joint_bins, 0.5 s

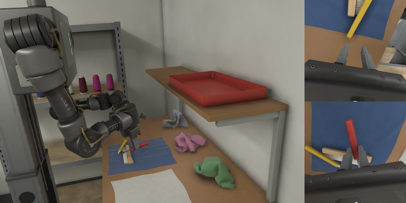R joints 9 -5 -35 93 -70 -91 82, 366 18 66, 21 10 -97, 39 -92 -1, 17. L joints -14 -1 -6 116 -13 -103 -77, 312 201 64, 0 0 -100, -99 10 0, 32. Torso joints 944. Base. Camera 258 -959 592, 20 93 -30, 97 -23 -7

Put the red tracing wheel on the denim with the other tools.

110 127 149 142 168 127 28 29 129 128 127 125 126 129 122 75 129 128 128 128
